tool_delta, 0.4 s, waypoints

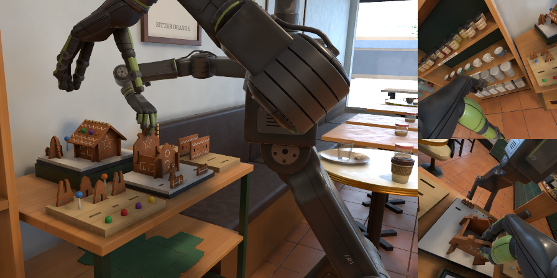R -218 270 1276, -1 100 1, 80 1 -60, 4, tips 16 36 125, 24 54 126, 6 55 125, -10 43 56, -22 42 51. L -172 49 607, 0 100 0, 98 0 -21, 96, tips 15 12 123, 21 -106 124, 4 -106 125, -13 -107 122, -28 -104 102. Base. Camera 1236, 1 22 97, 100 -2 0

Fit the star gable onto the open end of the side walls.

R500500510500500500496t501510497i499494498m499496498r500499500l501500500 L500500500500500500500 B500500500
